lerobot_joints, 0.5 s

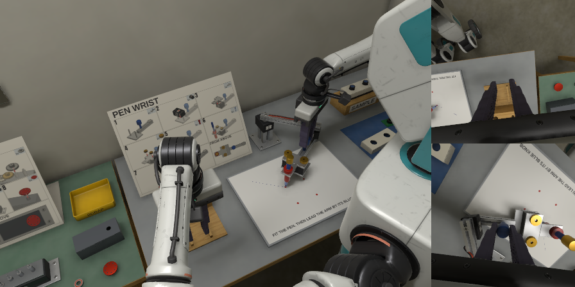R joints 111 42 -106 113 -77 82 -120, 409 -162 115, 1 0 -100, -15 99 0, 27. L joints 127 69 -104 115 110 -103 27, 372 328 218, 0 0 -100, 33 94 0, 28. Torso joints 306. Base. Camera 32 523 888, 54 -44 -71, -69 -72 -8
{"right_j1.pos": 110.5, "right_j2.pos": 41.7, "right_j3.pos": -106.1, "right_j4.pos": 113.4, "right_j5.pos": -77.1, "right_j6.pos": 81.9, "right_j7.pos": -120.1, "right_grip.pos": 21, "left_j1.pos": 126.5, "left_j2.pos": 69.1, "left_j3.pos": -104.0, "left_j4.pos": 114.6, "left_j5.pos": 110.0, "left_j6.pos": -103.1, "left_j7.pos": 26.9, "left_grip.pos": 22, "t1.pos": 306.4, "forward.pos": 0.0, "left.pos": 0.0, "turn_left.pos": 0.0}

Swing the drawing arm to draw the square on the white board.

{"right_j1.pos": 111.5, "right_j2.pos": 40.1, "right_j3.pos": -106.7, "right_j4.pos": 114.5, "right_j5.pos": -76.1, "right_j6.pos": 81.4, "right_j7.pos": -121.2, "right_grip.pos": 0, "left_j1.pos": 126.6, "left_j2.pos": 69.1, "left_j3.pos": -104.0, "left_j4.pos": 114.5, "left_j5.pos": 110.0, "left_j6.pos": -103.2, "left_j7.pos": 26.9, "left_grip.pos": 22, "t1.pos": 305.6, "forward.pos": 0.1, "left.pos": 0.0, "turn_left.pos": 0.0}
